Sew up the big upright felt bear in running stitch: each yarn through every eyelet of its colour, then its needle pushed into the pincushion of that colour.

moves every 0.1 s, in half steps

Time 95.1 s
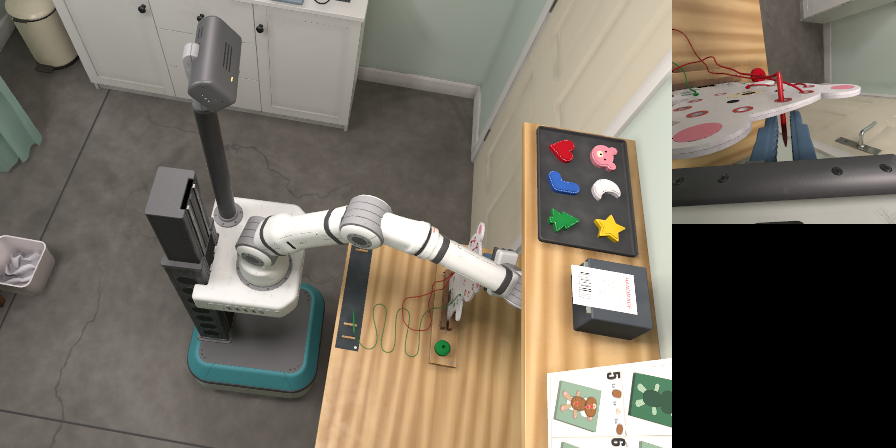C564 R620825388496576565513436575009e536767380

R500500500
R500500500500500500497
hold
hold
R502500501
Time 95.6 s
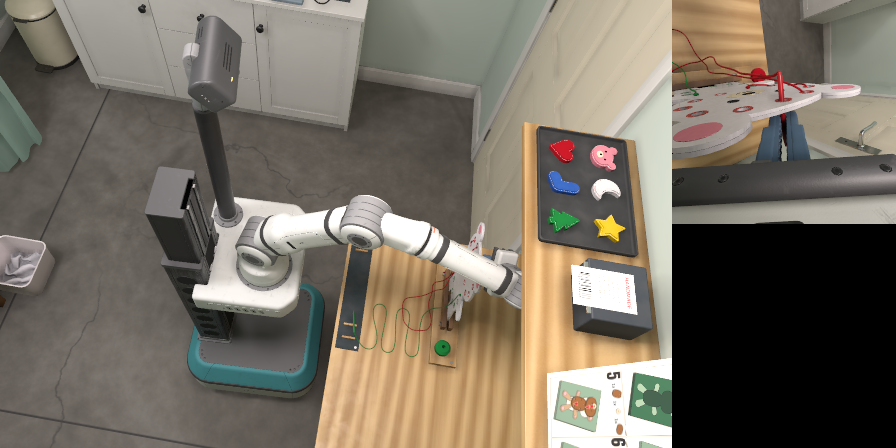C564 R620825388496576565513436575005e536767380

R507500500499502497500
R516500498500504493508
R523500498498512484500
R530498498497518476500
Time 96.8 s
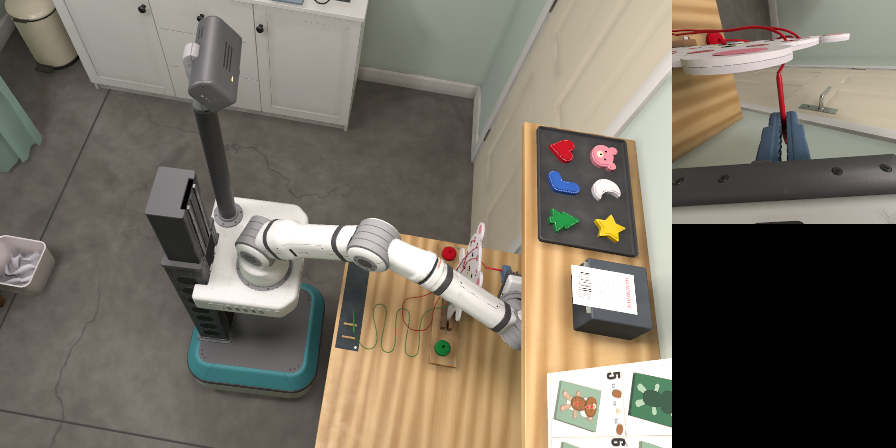C564 R632824380515547587507412546005e541776369

R491492463555496493500
R487494472541498496500
R476496489524500497500
R467498499
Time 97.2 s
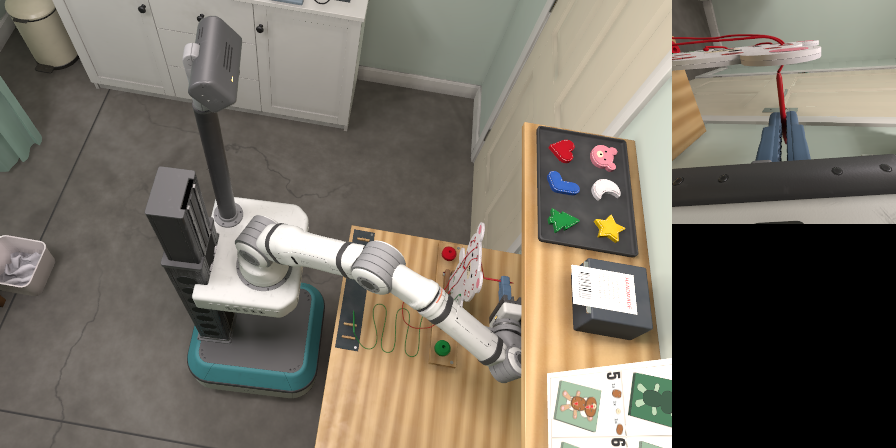C564 R629823374515517597503402517005e543783361

R463498504
R463498504
R463500504
R463500504
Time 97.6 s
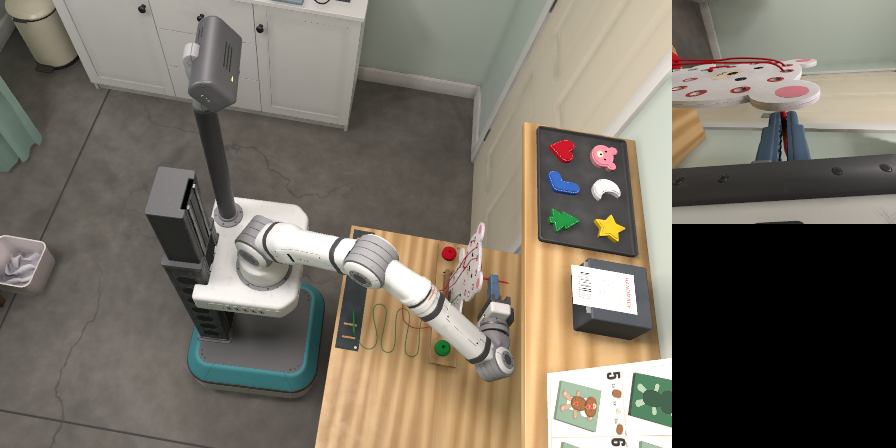C564 R622822375516517597503401517005e539778363

R469498503
R477498502
R487500501500498500500
hold
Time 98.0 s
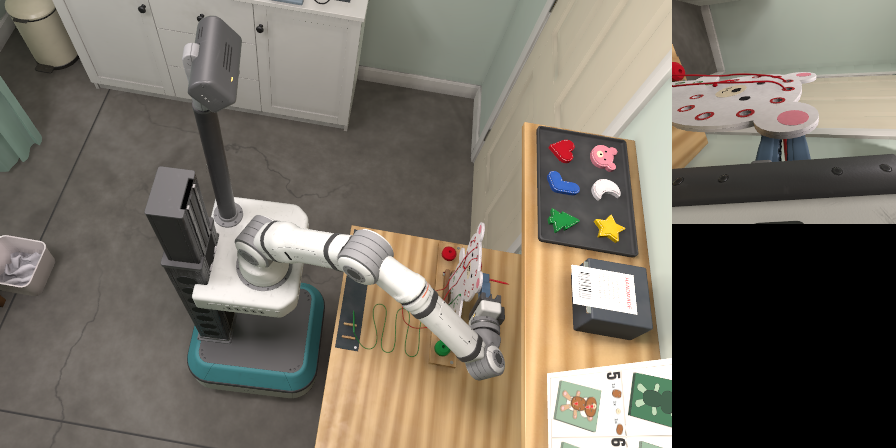C564 R617822375515517597502401517005e536774363

hold
hold
hold
hold
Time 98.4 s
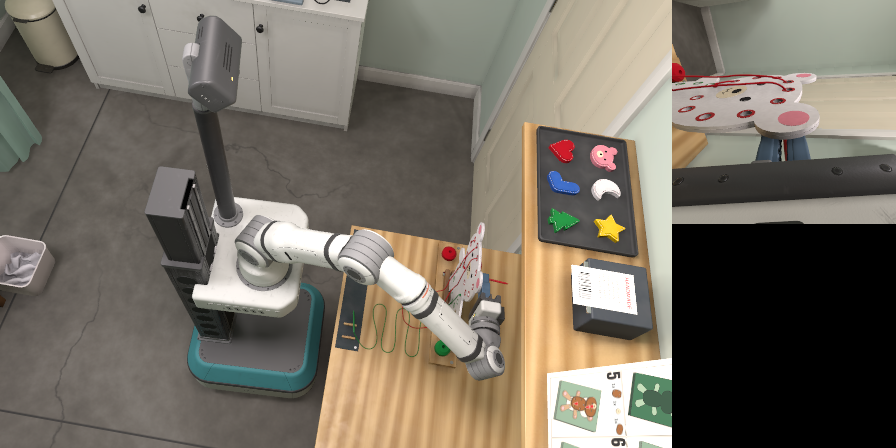C564 R617822375515517597502401517005e536774363

hold
hold
R508500498499500497490
R519500496498498492500
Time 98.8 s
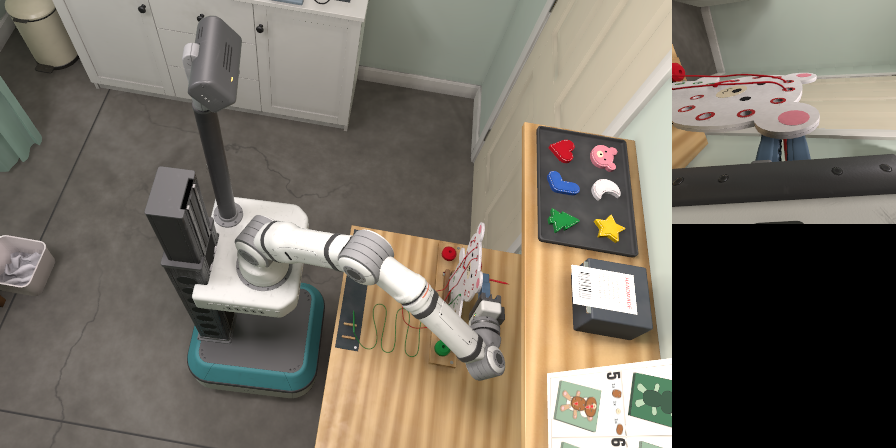C564 R617822375515517597502401517005e536775363

R529500488496496473500
R535502480492492454500
R534502474490490436500
R533502472488488427500
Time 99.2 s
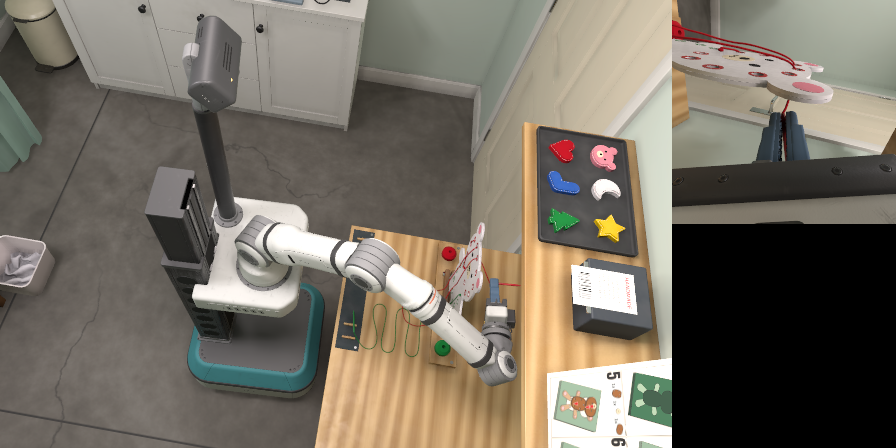C564 R624823372515517597472406521005e541781361

R529502474489488423500
R528504476487488422500
R525504481487488422500
R521502483487486422500
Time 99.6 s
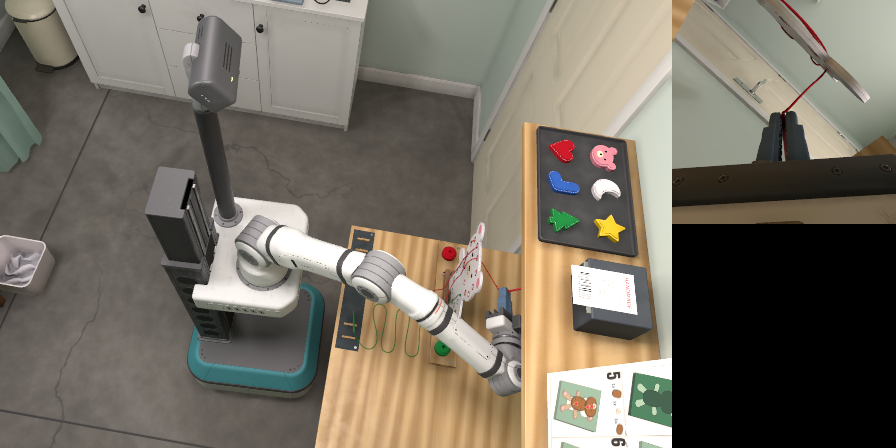C564 R630824366516518597425439523005e545788357

R517502485487486422500
R516502487487488422500
R514500493487488422500
R510500499487486422500
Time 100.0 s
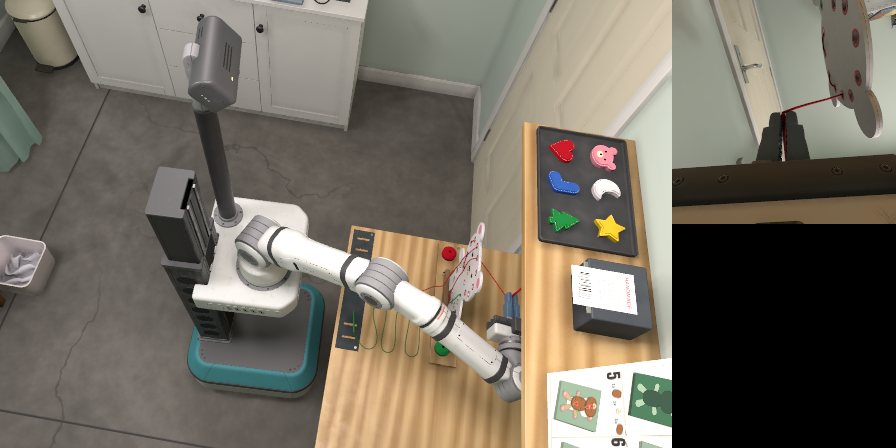C564 R634824364517518597402492518005e547793355

R507500507487486422500
R504500512487486422500
R501500517487486422500
R499500519486486423500
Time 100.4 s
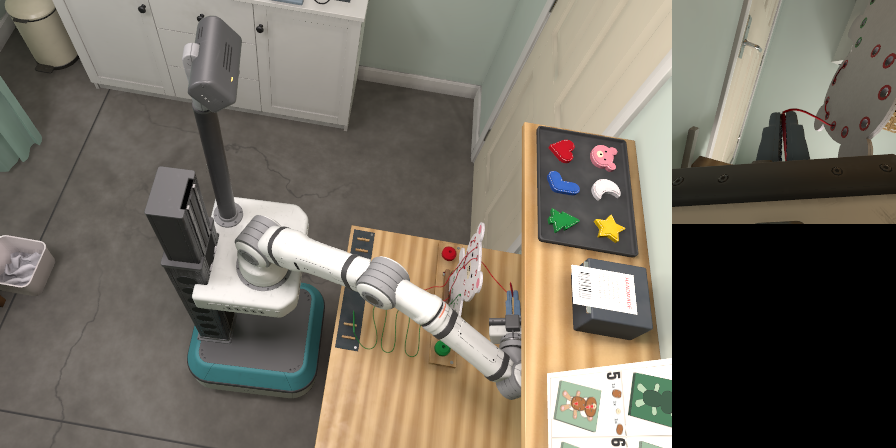C564 R635824366517517597412547507005e548793357

R500500522486488423500
R501500524486488421500
R502500530486486421500
R501500532486486423500
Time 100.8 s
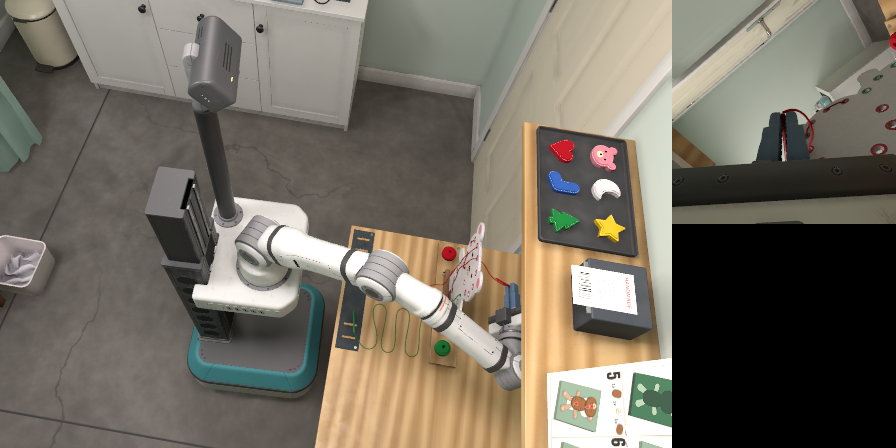C564 R635824371517517597451587493005e547790359

R499502531487488429500
R497498527488488435500
R489498519491492456500
R485500512496496478500
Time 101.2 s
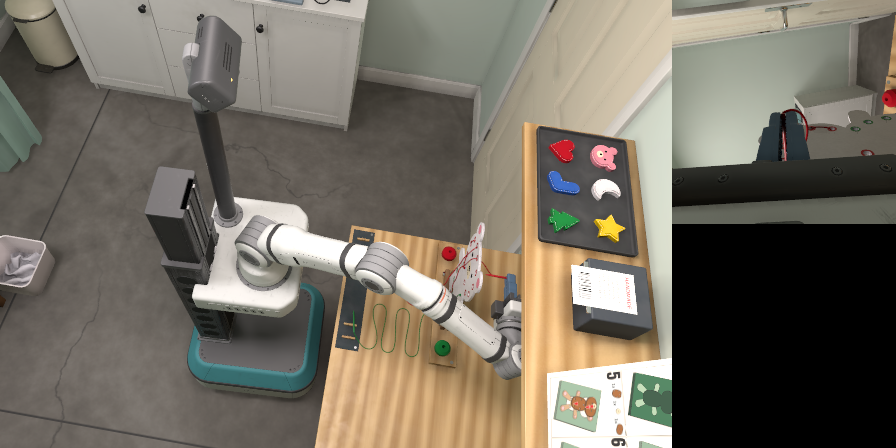C564 R634825377517517597494598484005e546786362

R487500506
hold
R500500500500500500500
hold
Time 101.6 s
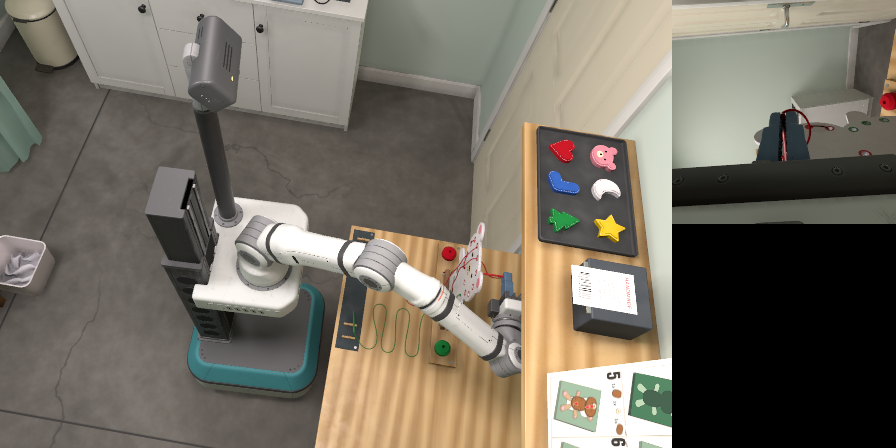C564 R633825377518517597498599483005e545784363

hold
R500500500
hold
hold
R492498502
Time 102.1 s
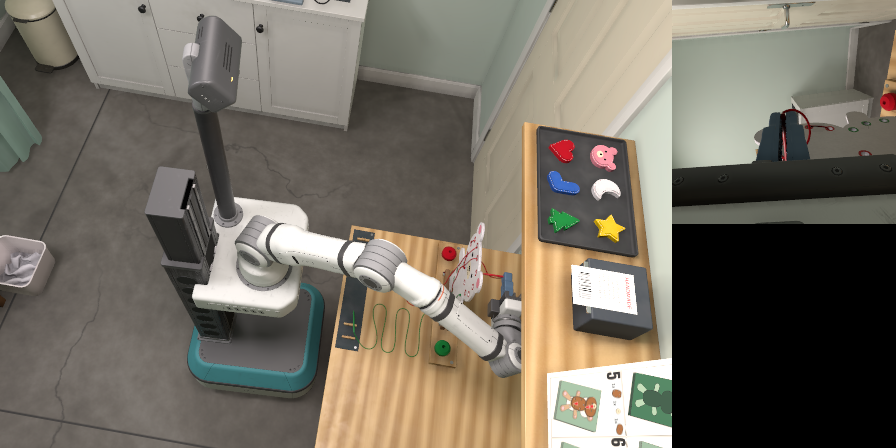C564 R633825377518517597498599483005e545784363

R484498502501498498500
R474498502
R470500502
R469498503498500499500
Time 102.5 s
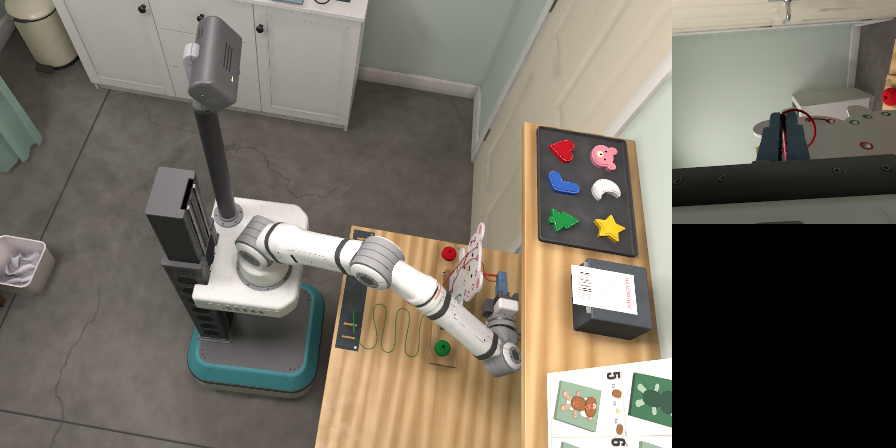C564 R628824378517516597499599484005e543781363

R469498503
R466498504
R467500502
R472500503
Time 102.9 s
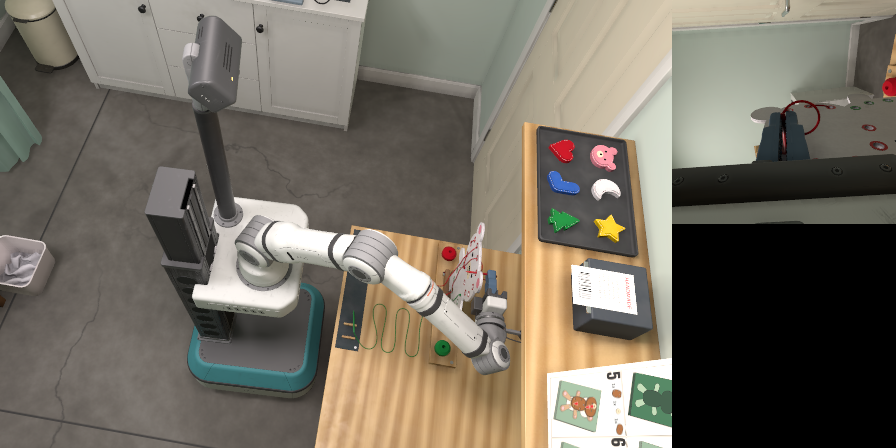C564 R621824379517517597499599483005e538776364

R481500504499500502526
R489498502
hold
hold
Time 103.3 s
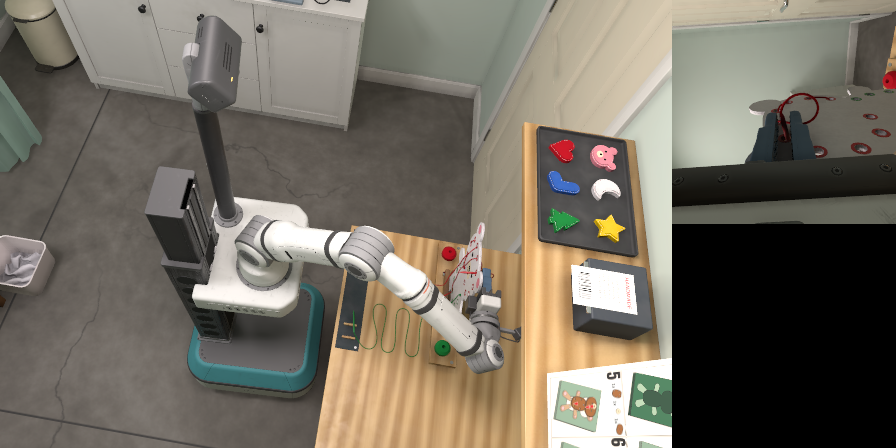C564 R619824379517517597498598483017e536774365

hold
hold
hold
R498498492
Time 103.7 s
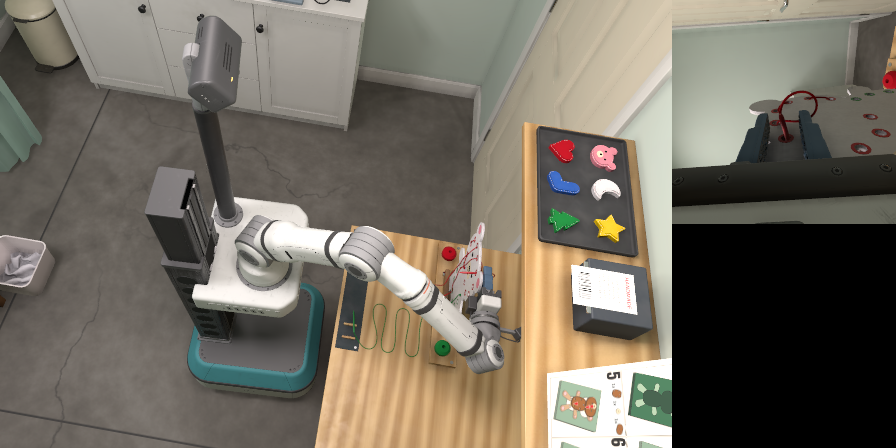C564 R619824379517517597498598483031e536774365

R497496479
R496496456496500499500
R499496437490500501500
R502498422483500503500
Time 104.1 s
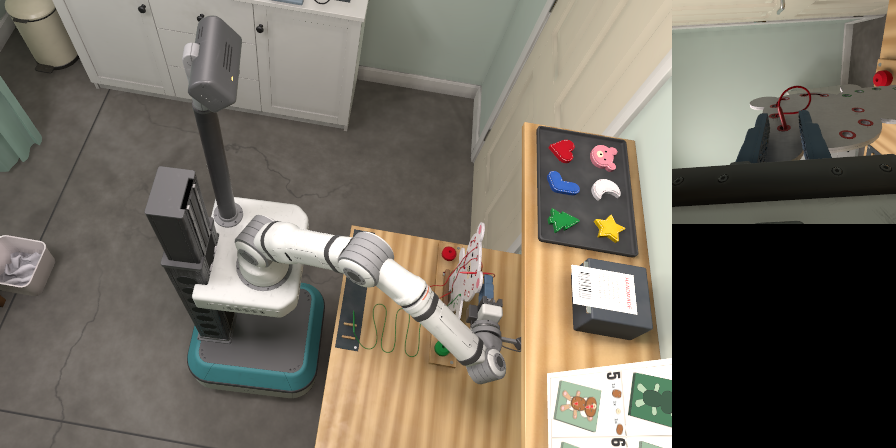C564 R618823371517521596498598479031e536776361

R504500414478500504500
R506500415476500503500
R505500424478500504500
R499496447483500503500
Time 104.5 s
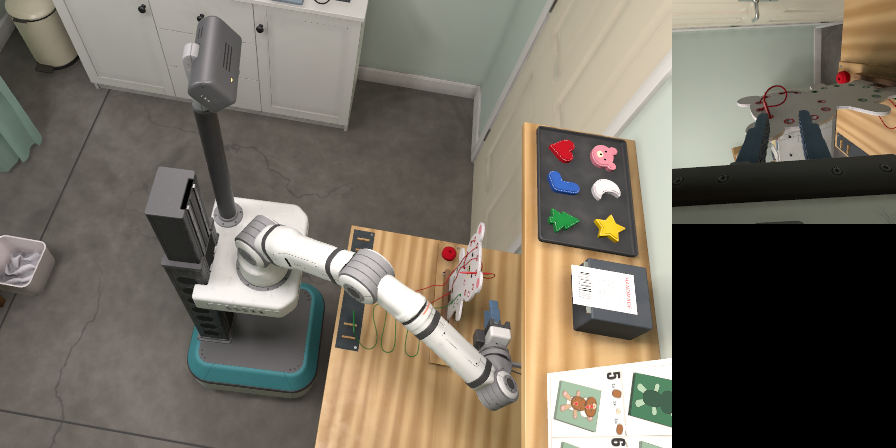C564 R619823353516536592495593464031e537782354

R489490469489500502500
R473480497493498500500
R462472518
R453466534500500500500
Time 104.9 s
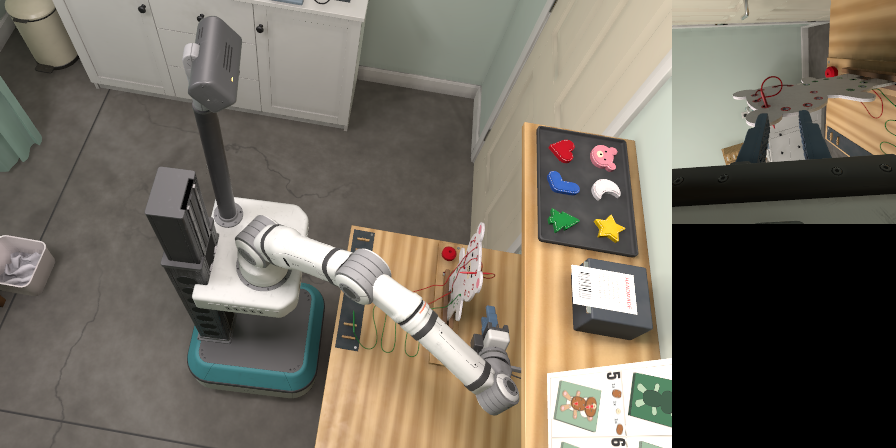C564 R615820351515542590495591458031e534778355

R452470540503500502500
R459488547510498499500
R468508555516498498500
R472524563521498497500
